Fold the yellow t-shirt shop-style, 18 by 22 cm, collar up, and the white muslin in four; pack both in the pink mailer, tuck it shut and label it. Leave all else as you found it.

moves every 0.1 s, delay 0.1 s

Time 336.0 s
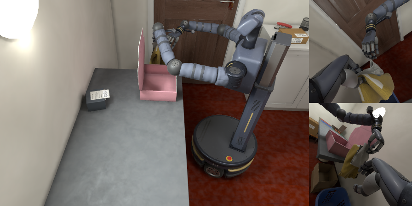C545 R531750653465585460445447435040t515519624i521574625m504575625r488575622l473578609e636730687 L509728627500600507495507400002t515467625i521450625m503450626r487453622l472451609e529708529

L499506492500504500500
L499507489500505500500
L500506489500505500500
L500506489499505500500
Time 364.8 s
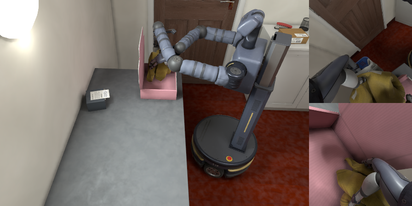C545 R510749583492595530401495490096t514474616i521619617m504617619r487614617l472607600e581709639 L510735615498597478487478403002t515467625i521450625m503450627r487453622l472451609e530702531

Rt500493493i500507493m500510492
Rr500506495
Rr500505496
Rm500501499l499504496
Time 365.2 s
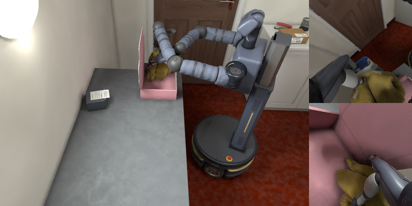C545 R509749583492595530401495490096t515464607i521629607m504630609r487628606l471621588e581709639 L510735615498597478487478403002t515467625i521450625m503450627r487453622l472451609e530702531

hold
Rl499503496
R500499499r500498502l500500501
R499498497t500504503i500498502m500499501l500499501e499494497
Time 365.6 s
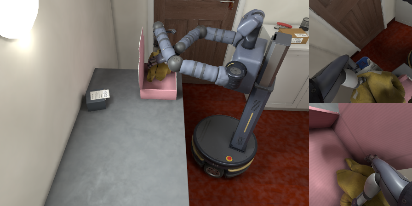C545 R509749583492595530401495490096t515464606i521629607m504630608r487631605l469625584e581709639 L510735615498597478487478403002t515467625i521450625m503450627r487453622l472451609e530702531

R498497495500499501500i500496504m500496504r500496503l501497503e499492497
R498497495t500502502i500499501m500499501e498494495
R498497495500500502500t500505504i500497502m500498501r500496504l501498502
R498497494t500502503i500496503m500496504
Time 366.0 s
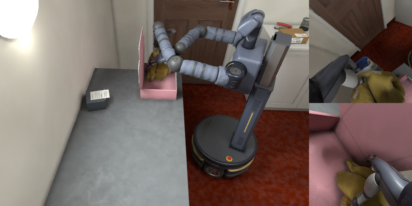C545 R509748581491595530401494490096t515467609i521627610m504628610r487627608l471620590e581707638 L510735615498597478487478403002t515467625i521450625m503450627r487453622l472451609e530702531

R498496494500499501500t500503503i500495504m500495504r500496504l500499502
R498497494500499501500t500502502i500496504m500495504r500496503
R498498494500499502500t500503502i500495504m500494504r500495504l500498502
R497498495m500495504
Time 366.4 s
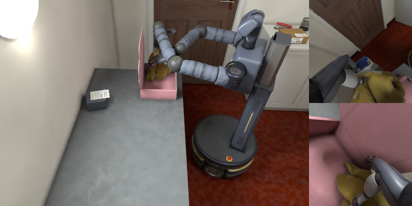C545 R508746578488595530401491489096t515471613i521622614m504623615r487622612l471617592e580707636 L510735615498597478487478403002t515467625i521450625m503450627r487453622l472451609e530702531

R497499496500500501500t500503502i500494504m500495504r500495503l500496504
R497499495500500502500t500503502m500495504r500496502l500496503
R498500495t500505503i500495503m500495503r500494503l500495504
R498501495500500501500i500496503m500495503
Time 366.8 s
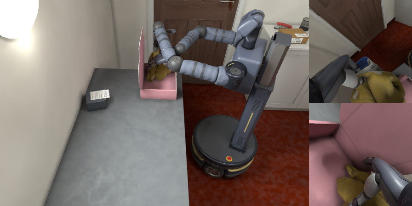C545 R506746576486594530401489488096t515475616i521615619m504616620r487616616l472613596e580707634 L510735615498597478487478403002t515467625i521450625m503450627r487453622l472451609e530702531

R497502496500500501500t500508504i500495503m500495503r500495503l500495504
R497502496499500502500t500503502i500495503m500496503r500496503
R497502496t500507504i500494503m500495503r500496503l500496503
R497503495500500502500t500503502i500498501m500499500r500496502l500496502
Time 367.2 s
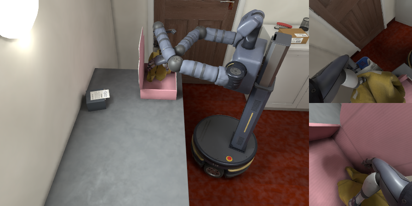C545 R505747574484594529401487489096t515481619i521610622m504610624r487611620l472608600e579707633 L510735615498597478487478403002t515467625i521450625m503450627r487453622l472451609e530702531

R497504496t500506502i500494503m500496501r500494501l500495503
R497504496500500501500t500504502m500495501r500495501
R497504497500500501500t500503502r500495501l500499501
R497504497500500502500t500503502i500498501m500496501r500496500
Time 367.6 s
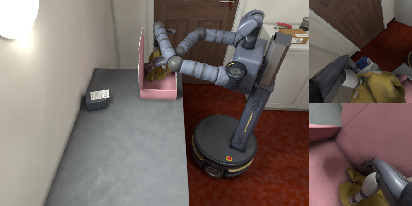C545 R503748572483594529402485489096t515487623i521604625m504605625r488604621l472603603e579708631 L510735615498597478487478403002t515467625i521450625m503450627r487453622l472451609e530702531

R497504498t500504501i500494500m500495500r500495500l500499501
R498505498500500501500t500504501m500495500r500496500l501497502
R498505499500500501500t500506501i500496500m500495500r500495500
R498505499t500506501i500497500m500495500l500497502
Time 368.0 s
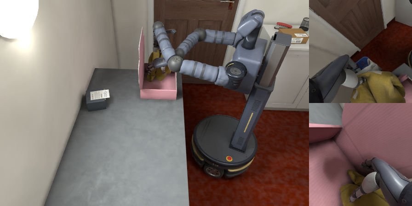C545 R502750572481594529402483489092t515491624i521597625m504600625r488599622l472601604e578710630 L510735615498597478487478403002t515467625i521450625m503450627r487453622l472451609e530702531

R499505500500500501500t500509500i500495500m500495500r500495500l500496502
R500506500m500495500l500496502
R499507501499500501500t500499500i500499500m500499500r500495500l500494503
R499507501t500505501i500495501m500496500
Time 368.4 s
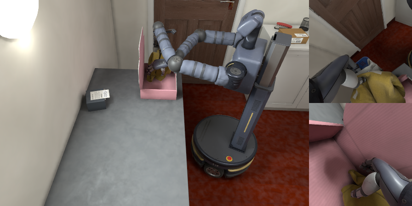C545 R501753572480593529402482489077t515501625i521592625m504593625r488593622l472596607e578711629 L510735615498597478487478403002t515467625i521450625m503450627r487453622l472451609e530702531

R499507501t500502499i500495500m500495500r500495500l500496501
R499507501t500506499i500496500l500497501
R500508501t500504498i500498499m500495500r500496500l500496501e501501502
R500508501500500501500t500498500i500498500m500498500
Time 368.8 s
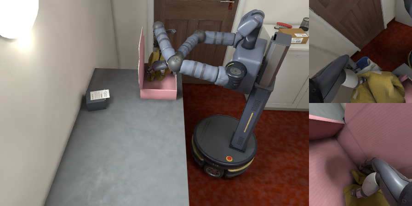C545 R501756572479594528402482489069t515504625i521588626m504589625r488588622l472590609e579713630 L510735615498597478487478403002t515467625i521450625m503450627r487453622l472451609e530702531

R500506501t501506500i500493500m500495500
R500504501t500502500i500499500m499500500
Rt501510500i500497500m500498500
Rt500501500i500502500m500501500
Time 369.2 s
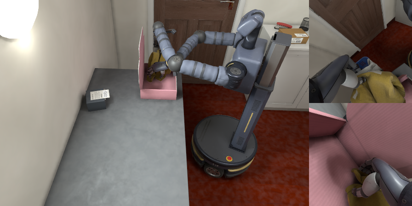C545 R501759572478593528403481489061t515508625i521584625m504586625r488586621l472588609e579714630 L510735615498597478487478403002t515467625i521450625m503450627r487453622l472451609e530702531

Rt500499500
Ri500502500
hold
R500501500
R499503501
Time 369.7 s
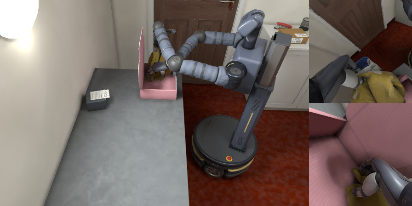C545 R501759572478593528402481489062t515509625i521585625m504586625r488586621l472588609e579714630 L510735615498597478487478403002t515467625i521450625m503450627r487453622l472451609e530702531

R499504501m500499500
R500504501
R500504500
R500504500
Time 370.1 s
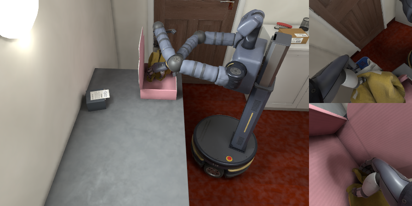C545 R500760573478593528402481489062t515508625i521585625m504585625r488586621l472588609e579715630 L510735615498597478487478403002t515467625i521450625m503450627r487453622l472451609e530702531

R499505501
R499505501
R499504501
R500504500
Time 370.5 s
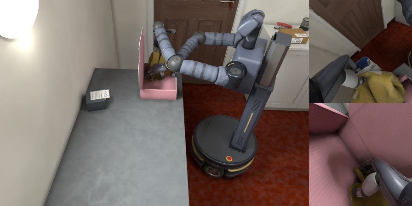C545 R500762573478593529402481489062t515508625i521585625m504585625r488586621l472588609e579716630 L510735615498597478487478403002t515467625i521450625m503450627r487453622l472451609e530702531

R499505501
R500500500
Rt501500500
hold
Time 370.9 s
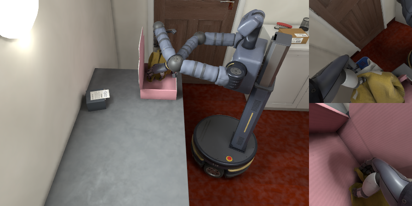C545 R500762573479593529402481489062t514508625i521585625m504585625r488586621l472588609e579716630 L511735615497597478487478403002t515467625i521450625m503450627r487453622l472451609e530702531

hold
hold
hold
Rt501500500
hold
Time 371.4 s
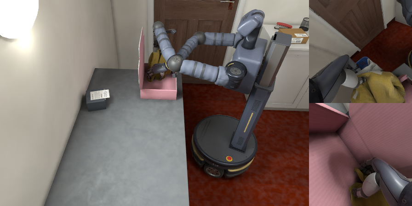C545 R500762573479593529402481489062t515508624i521585625m504585625r488586621l472588609e579717630 L510735615498597478487478403002t515467625i521450625m503450627r487453622l472451609e530702531

R500501501m500501500l500501500
R500502502
R501502502t501499500i500501500r500501500
Rm500501500
R501502501t501496500i500502500m500502500r500502500l500501500
R501502501501500500500
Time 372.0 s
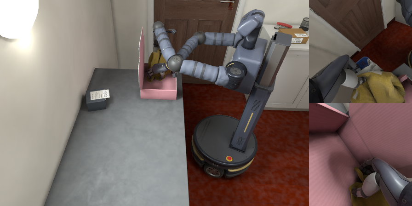C545 R500762573479593528402481489062t515509624i521586625m504586625r488587622l472589609e579717631 L510735615498597478487478403002t515467625i521450625m503450627r487453622l472451609e530702531

R501502502t501494500i500502500m500502500r500502500l500502499
R501502501t501493500
R502502501t501492499i500503500m500502500r500502500l500502499
Rt501492499i500502500l500504499
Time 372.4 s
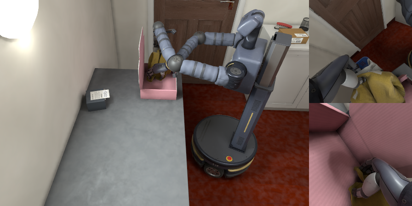C545 R501762573479593529402481489066t515507624i521588625m504588625r488589622l473588609e579716631 L510735615498597478487478403002t515467625i521450625m503450627r487453622l472451609e530702531

R502501501t501490499i500503500m500503500r500503500l499506498
hold
Rt502491500i500504500m500504500r500504500l499505498
R502501500500500499500t502493500l500503499
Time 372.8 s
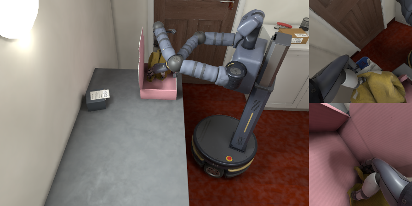C545 R501762574479593529402481489077t514500624i521591626m504591625r488592622l472593608e579716631 L510735615498597478487478403002t515467625i521450625m503450627r487453622l472451609e530702531

Rt503492500i500504500m500504500r500504500l500504498
R502502500
R502501500t502494499i500504500m500504500r500504500l500504498
Rt502496499
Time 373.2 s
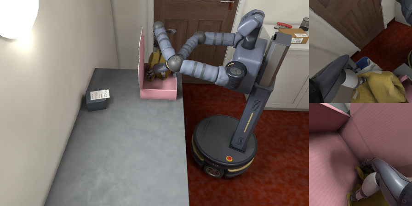C545 R502762574480593529402482489087t515493624i521596626m504595625r488596622l473594607e579716631 L510735615498597478487478403002t515467625i521450625m503450627r487453622l472451609e530702531

R502502500500500500500t502495499i500504500m500504500r500504500l499506497
R502501500i500502500
R502501500500500499500t503495499i500503500m500504500r500504500l499506497
R502501500t503497499
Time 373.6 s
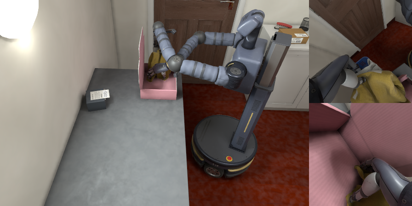C545 R503762574480593530402483489096t515489623i521600626m504600625r488600622l473597606e579716631 L510735615498597478487478403002t515467625i521450625m503450627r487453622l472451609e530702531

Rt502496498i500503499m500504500r500504500l499506497
R502501500t502497499
Rt502496499i500504499m500504500r500504500l500504498
R502501500t501498499
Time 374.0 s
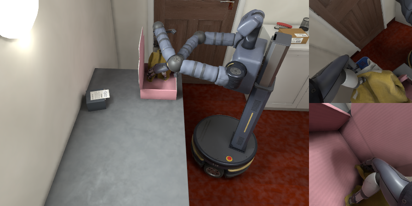C545 R503762574481594529402484489096t516486622i521603625m504604625r487605622l472603603e579716632 L510735615498597478487478403002t515467625i521450625m503450627r487453622l472451609e530702531

R502501500500500499500t501497499i500504499m500504499r500503499l500503498
Rr500502499
R501501501t501496498i500503498m500504498r500503498l500504497
R501501501l500503498
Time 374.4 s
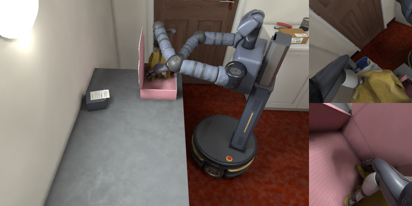C545 R504763574482594529402485488096t516484621i521608624m504608625r487608621l472604602e579716632 L510735615498597478487478403002t515467625i521450625m503450627r487453622l472451609e530702531

R502502502t500496497i500505497m500503498r500504498l500504497
R502502502500500500500t500497498
Rt500497497i500510495m500503498r500504498l500504497
R501502501t501496498i500501499m500499500r501500500l499504497
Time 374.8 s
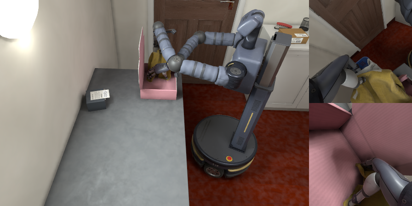C545 R505763574482594530402485488096t516480619i521608623m504611622r487612619l473605601e579717633 L510735615498597478487478403002t515467625i521450625m503450627r487453622l472451609e530702531

R501502502500500500500t503495498r500499500
R502502502t499499500i500505498m500501500r500500499l499505497
Rt499499499i500510494m500505497r500505497l499506496
R502502502500500500500t499500499i500513492m500506496r500506497l500505497
